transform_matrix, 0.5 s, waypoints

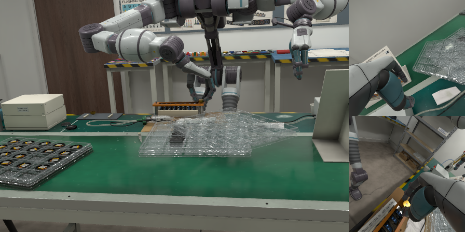R 499 80 86, 0 0 -100, -45 89 0, 17, tips 21 40 153, 34 76 154, 9 78 154. L 580 480 208, 1 0 -100, -98 -17 -1, 30, tips 22 -23 153, 22 -93 155, 9 -54 92. Base. Camera 1962 519 441, -90 -35 -27, -34 94 -6
right matrix: -0.891 -0.453 0.003 0.499 -0.453 0.891 0.000 0.080 -0.003 -0.002 -1.000 0.086; gripper: 0.017; thumb: 0.021 0.040 0.153; index: 0.034 0.076 0.154; middle: 0.009 0.078 0.154
left matrix: 0.174 -0.985 0.010 0.580 -0.985 -0.174 0.001 0.480 0.000 -0.010 -1.000 0.208; gripper: 0.030; thumb: 0.022 -0.023 0.153; index: 0.022 -0.093 0.155; middle: 0.009 -0.054 0.092
base: 0.000 0.000 0.000

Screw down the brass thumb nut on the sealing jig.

right matrix: -0.917 -0.398 0.003 0.498 -0.398 0.917 -0.001 0.081 -0.003 -0.002 -1.000 0.086; gripper: 0.000; thumb: 0.024 0.057 0.148; index: 0.033 0.069 0.152; middle: 0.009 0.071 0.151
left matrix: 0.174 -0.985 0.010 0.580 -0.985 -0.174 0.001 0.480 0.001 -0.010 -1.000 0.208; index: 0.022 -0.092 0.155; middle: 0.008 -0.054 0.092
